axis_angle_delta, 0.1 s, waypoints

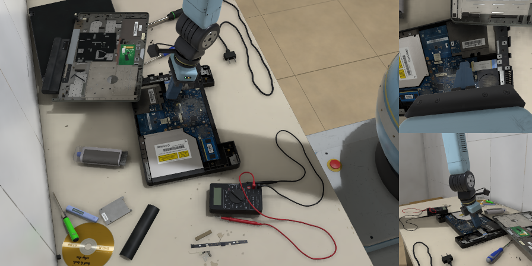R 733 -308 39, 35 4 -94, -4 -100 -5, 0. Camera 883 465 994, -16 -54 -83, -96 29 0

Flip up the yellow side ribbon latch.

position: 0.1 -0.1 -0.7; gripper: 0.0
